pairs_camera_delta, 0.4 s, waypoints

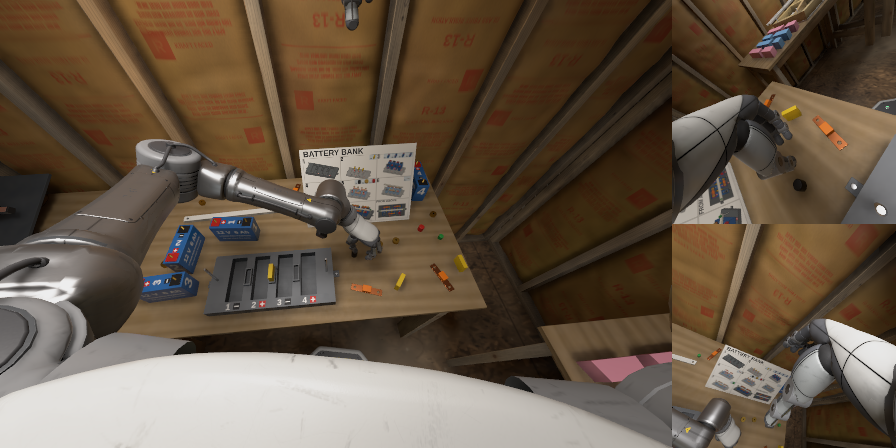R 19 -308 314, 0 57 82, 9 -82 57, 104, tips 9 -10 133, 25 112 135, 7 113 135, -11 113 131. L 83 90 719, 0 57 82, -95 -27 18, 26, tips 15 -30 134, 26 -72 136, 7 -72 135, -11 -43 71. Base. Head 5 55. Camera 760, 0 -57 -82

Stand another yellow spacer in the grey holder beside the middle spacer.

R: position x=+2 y=+1 z=+0 rotation rx=+0.0 ry=-0.1 rz=+0.1 | L: position x=+136 y=+76 z=+3 rotation rx=+0.0 ry=+7.3 rz=+10.5 grip=-1 thumb thumb_x=+0 thumb_y=+0 thumb_z=+0 index index_x=+0 index_y=+0 index_z=+0 middle middle_x=+0 middle_y=+0 middle_z=+0 ring ring_x=+0 ring_y=+0 ring_z=+0 | base forward=+0 left=+0 turn_left=+0.0 | head pan=+0.1 tilt=+0.0
